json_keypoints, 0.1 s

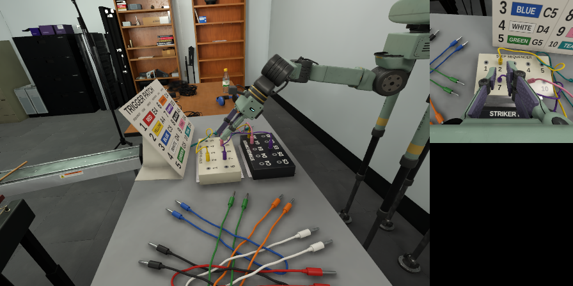R 844 422 147, 62 18 -76, 31 -95 3, 20. Base. Camera 727 1008 447, 22 -84 -49, -97 -22 -6
{"arm": {"points": [769.3, 399.9, 238.4, 837.7, 441.0, 146.6, 850.3, 403.0, 147.6]}, "base": [0.0, 0.0, 0.000]}

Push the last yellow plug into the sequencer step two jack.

{"arm": {"points": [777.2, 385.5, 289.2, 830.0, 431.9, 186.7, 858.1, 373.7, 195.5]}, "base": [0.1, 0.0, 0.000]}
